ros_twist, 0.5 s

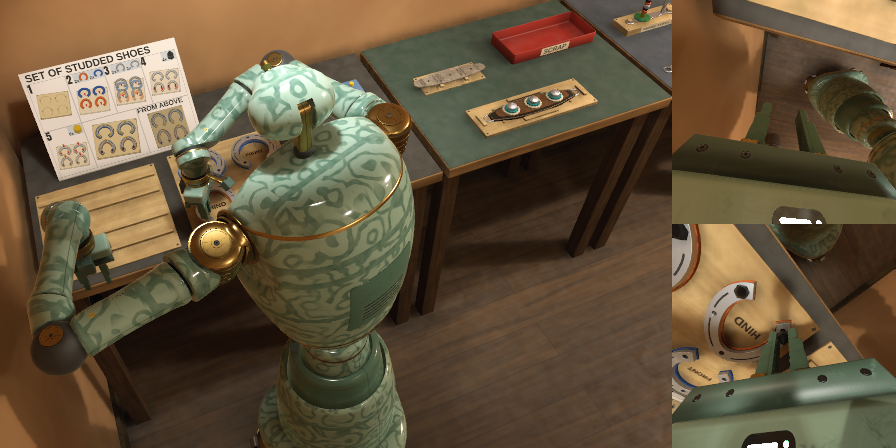R 393 74 53, 0 0 -100, -63 78 0, 14. L 343 400 125, 0 0 -100, -38 -93 1, 35. Base. Camera -628 595 1303, 46 -45 -77, -70 -71 -1

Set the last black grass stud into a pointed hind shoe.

right_twist: {linear: {x: -0.001, y: 0.001, z: -0.005}, angular: {x: 0.00, y: 0.00, z: 0.00}}
right_gripper: {position: 0.008}
left_twist: {linear: {x: 0.000, y: 0.000, z: 0.000}, angular: {x: 0.00, y: 0.00, z: 0.00}}
left_gripper: {position: 0.035}
cmd_vel: {linear: {x: 0.000, y: 0.000}, angular: {z: 0.000}}
